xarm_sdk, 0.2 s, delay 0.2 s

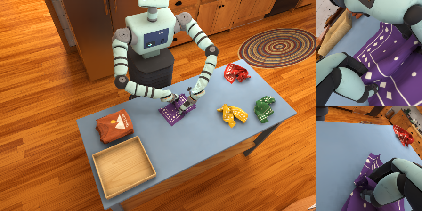R 444 -13 852, 0 1 -100, -24 97 1, 1, tips 12 34 103, 18 47 104, 4 47 104. L 543 7 851, 0 -1 -100, -24 97 -1, 1, tips 13 -34 102, 17 -47 104, 4 -49 103. Base. Camera 1184 -519 2098, -50 26 -82, 42 91 3
right.set_servo_cartesian([443.8, -13.2, 852.0, 179.2, 0.1, -166.1])
right.set_gripper_position(7)
right.move_thumb(11.8, 33.7, 102.9)
right.move_index(17.7, 46.5, 104.2)
right.move_middle(3.9, 47.4, 104.2)
left.set_servo_cartesian([543.4, 6.8, 851.4, -179.3, 0.0, -166.2])
left.set_gripper_position(16)
left.move_thumb(12.9, -34.0, 101.9)
left.move_index(16.9, -47.0, 103.7)
left.move_middle(3.6, -49.3, 103.4)
base.move(0.0, 0.0, 0.0)

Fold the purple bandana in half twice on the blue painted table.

right.set_servo_cartesian([443.4, -13.5, 865.9, 179.3, 0.0, -166.1])
right.set_gripper_position(0)
right.move_thumb(14.9, 49.5, 96.1)
right.move_index(17.2, 35.8, 99.4)
right.move_middle(3.9, 42.6, 102.2)
left.set_servo_cartesian([544.2, 7.3, 866.2, -179.3, -0.1, -166.2])
left.set_gripper_position(0)
left.move_thumb(14.9, -46.1, 96.9)
left.move_index(16.9, -36.9, 99.8)
left.move_middle(3.6, -45.8, 102.4)
base.move(0.0, -0.1, 0.0)
